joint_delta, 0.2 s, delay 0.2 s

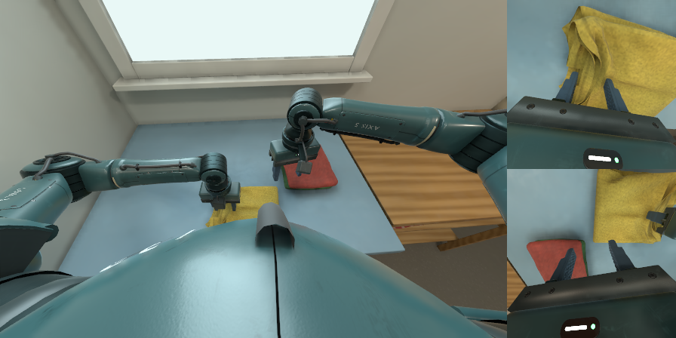R joints 82 28 -88 108 -97 90 60, 403 -66 170, -1 0 -100, -33 94 1, 61. L joints 57 39 -87 116 59 -86 82, 344 123 41, 0 0 -100, 7 -100 0, 49. Torso joints 444. Base. Head 5 52. Camera 104 7 565, 61 5 -79, 9 -100 0

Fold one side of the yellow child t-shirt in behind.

L493498496492492507498497 B500500500
